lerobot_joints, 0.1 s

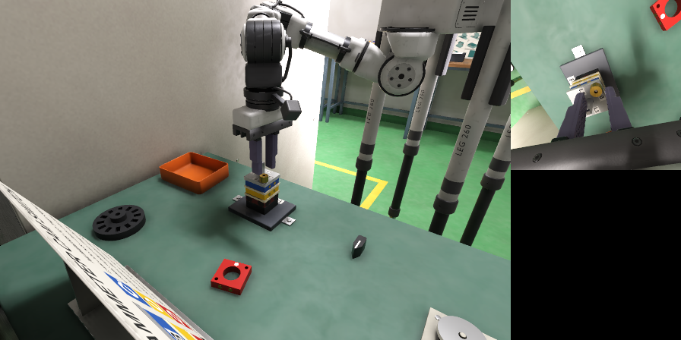R joints 48 109 -89 111 -71 85 137, 691 69 130, -1 0 -100, 97 25 -1, 27. Torso joints 627. Base. Camera 945 510 390, -41 -78 -47, -88 48 -1
{"j1.pos": 48.4, "j2.pos": 109.2, "j3.pos": -88.6, "j4.pos": 110.5, "j5.pos": -71.1, "j6.pos": 84.9, "j7.pos": 137.1, "grip.pos": 24, "t1.pos": 626.7, "forward.pos": 0.0, "left.pos": 0.0, "turn_left.pos": 0.0}

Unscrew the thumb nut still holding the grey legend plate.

{"j1.pos": 48.0, "j2.pos": 109.7, "j3.pos": -91.8, "j4.pos": 111.2, "j5.pos": -71.6, "j6.pos": 81.8, "j7.pos": 151.4, "grip.pos": 0, "t1.pos": 626.7, "forward.pos": 0.0, "left.pos": 0.0, "turn_left.pos": 0.0}
